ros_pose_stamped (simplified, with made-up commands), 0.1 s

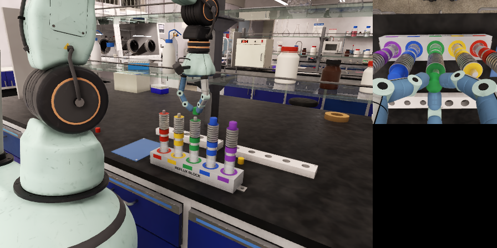R 309 -75 1029, 0 0 -100, 52 86 0, 14, tips 0 -16 145, 13 7 145, -12 7 145. Base. Camera -284 -437 1205, 79 53 -31, 56 -83 2
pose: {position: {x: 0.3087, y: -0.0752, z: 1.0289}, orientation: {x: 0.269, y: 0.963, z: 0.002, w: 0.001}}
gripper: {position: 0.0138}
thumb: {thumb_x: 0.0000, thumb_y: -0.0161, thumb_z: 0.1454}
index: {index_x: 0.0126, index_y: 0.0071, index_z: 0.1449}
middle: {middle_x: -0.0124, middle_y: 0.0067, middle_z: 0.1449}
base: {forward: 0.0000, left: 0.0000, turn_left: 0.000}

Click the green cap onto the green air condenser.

pose: {position: {x: 0.3087, y: -0.0752, z: 1.0219}, orientation: {x: 0.269, y: 0.963, z: 0.002, w: 0.001}}
gripper: {position: 0.0003}
thumb: {thumb_x: 0.0000, thumb_y: 0.0006, thumb_z: 0.1365}
index: {index_x: -0.0056, index_y: -0.0048, index_z: 0.1329}
middle: {middle_x: 0.0065, middle_y: -0.0045, middle_z: 0.1329}
